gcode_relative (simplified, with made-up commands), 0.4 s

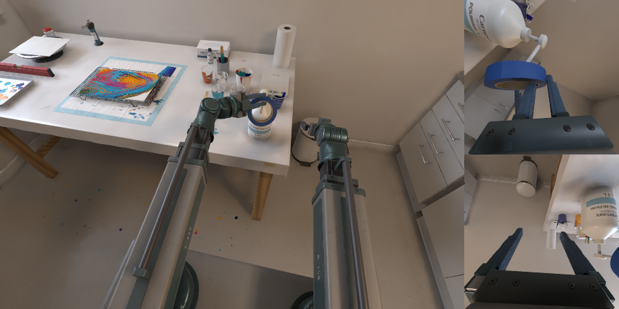R 684 -174 207, 81 -1 -59, 0 100 -1, 80. L 697 40 288, 72 -65 -25, 47 19 86, 21. Camera 35 15 802, 60 13 -79, 21 -98 0

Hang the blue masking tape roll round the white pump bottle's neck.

T2 G91 G1 X51.6 Y-10.9 Z-0.5 A6.3 B-5.2 C-4.0 S14.8
